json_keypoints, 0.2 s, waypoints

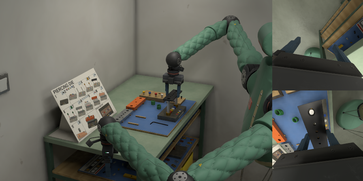R 480 -454 140, 0 0 -100, -91 42 0, 56. L 814 91 -3, 0 0 -100, 0 -100 0, 110. Base. Camera 682 1642 960, 0 -94 -35, -100 0 0
{"right": {"points": [480.5, -454.0, 259.7, 514.8, -470.2, 139.7, 445.8, -438.5, 139.8]}, "left": {"points": [814.5, 90.9, 117.0, 814.2, 26.2, -3.2, 814.2, 156.2, -2.9]}, "base": [0.0, 0.0, 0.000]}

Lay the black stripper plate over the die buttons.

{"right": {"points": [480.1, -453.5, 256.9, 509.9, -467.5, 136.9, 450.0, -440.1, 136.9]}, "left": {"points": [814.3, 91.1, 117.1, 814.1, 26.3, -2.9, 814.1, 156.3, -2.8]}}
